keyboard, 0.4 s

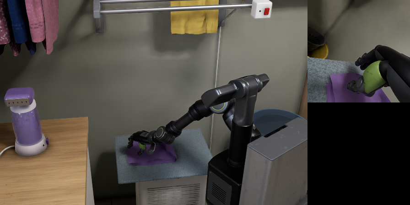R -93 1065 1425, -26 94 21, -74 -33 58, 41, tips 16 22 114, 25 78 114, 7 80 115, -12 46 64, -26 44 58. Camera 1149, 0 50 87, 100 1 0

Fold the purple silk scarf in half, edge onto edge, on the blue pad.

> d76 r10 w9 q16 l1
